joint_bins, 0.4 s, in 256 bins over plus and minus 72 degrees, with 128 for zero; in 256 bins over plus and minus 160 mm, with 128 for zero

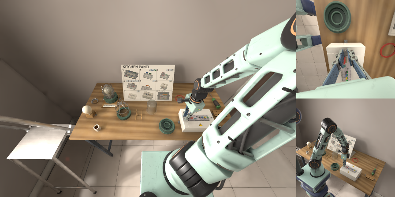R joints 54 18 35 136 -22 30 -105, 331 -122 97, 0 -1 -100, 97 24 0, 15. Torso joints 416. Base. Head 0 50. Camera -4 134 688, 64 0 -77, 0 -100 0

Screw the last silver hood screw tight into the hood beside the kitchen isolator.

128 129 128 128 126 127 129 0 128 128 128 128 128 128
